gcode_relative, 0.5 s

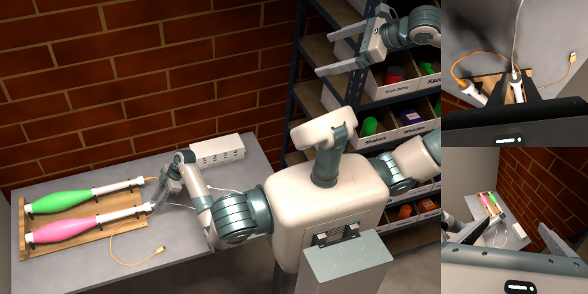R 316 -110 868, 58 59 -56, 77 -62 16, 128. L 587 409 70, -1 55 -84, -100 -1 0, 36. Base. Camera -588 459 1600, 66 -19 -73, -30 -95 -2

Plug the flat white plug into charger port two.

T1 G91 G1 X-0.2 Y-0.8 Z0.0
T2 G91 G1 X15.9 Y-85.8 Z44.4 A0.5 B-0.4 C-8.5 S35.9
